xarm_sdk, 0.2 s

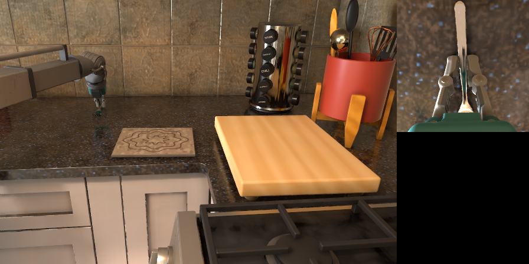R 401 841 931, -1 45 -89, 100 0 -1, 8. Camera 636 -370 1309, 11 92 -38, 99 -11 2
arm.set_servo_cartesian([401.5, 840.9, 931.2, -179.3, -26.9, 89.5])
arm.set_gripper_position(97)

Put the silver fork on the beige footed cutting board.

arm.set_servo_cartesian([401.6, 841.2, 949.9, -179.3, -26.9, 89.5])
arm.set_gripper_position(18)
